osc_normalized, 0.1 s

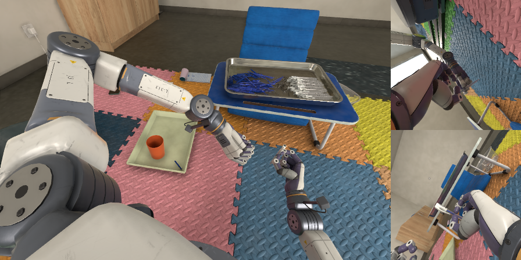R 590 103 213, 15 97 21, 99 -16 3, 0, tips 19 36 106, 20 54 108, 6 45 62, -10 43 56, -22 42 51. L 505 176 257, 78 -41 -47, 60 71 37, 5, tips 18 -33 107, 18 -62 108, 7 -43 74, -10 -41 66, -22 -39 59. Base. Head 42 46. Camera 110 54 732, 51 47 -72, 67 -74 0

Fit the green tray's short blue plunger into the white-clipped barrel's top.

[0.000, 0.000, 0.000, 0.000, 0.000, 0.000, 1.00, 0.000, 0.000, 0.000, 0.000, 0.000, 0.000, 0.000, 0.000, 0.000, 0.000, 0.000, 0.000, 0.000, 0.000, 0.000, -0.057, 0.124, -0.083, 0.108, 0.091, -0.092, 0.90, 0.000, 0.000, 0.000, 0.000, 0.000, 0.000, 0.000, 0.000, 0.000, 0.000, 0.000, 0.000, 0.000, 0.000, 0.000, 0.000, 0.000, 0.000, 0.000, 0.000]
